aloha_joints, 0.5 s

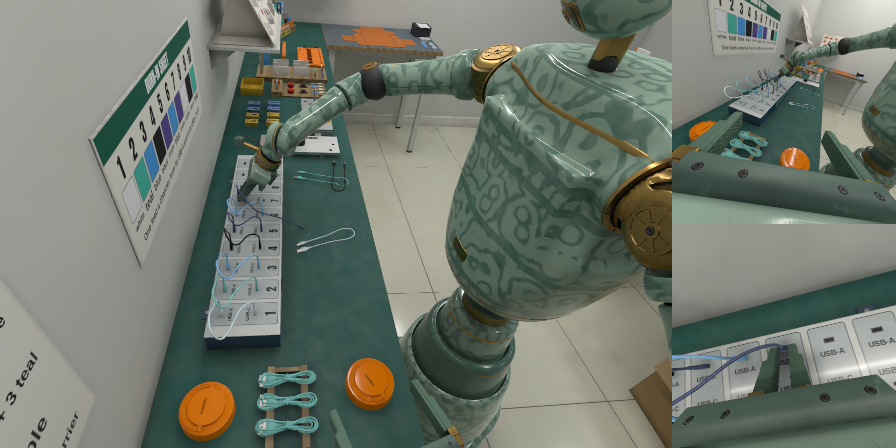R joints 70 47 -90 73 66 -47 59, 619 -354 72, 54 -1 -84, -5 -100 -2, 14. L joints 3 52 4 94 157 -92 123, 406 313 228, 22 -95 -20, -97 -23 -1, 110. Torso joints 383. Base. Camera 532 495 717, -17 -73 -66, -99 15 9
[0.048, 0.908, 0.071, 1.634, 2.738, -1.614, 2.148, 1.00, 1.213, 0.824, -1.572, 1.274, 1.157, -0.822, 1.026, 0.13, 0.383, 0.000, 0.000, 0.000]

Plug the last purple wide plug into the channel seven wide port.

[0.057, 0.908, 0.065, 1.632, 2.735, -1.612, 2.152, 1.00, 1.196, 0.801, -1.577, 1.227, 1.172, -0.798, 0.993, 0.00, 0.382, 0.000, 0.000, 0.000]
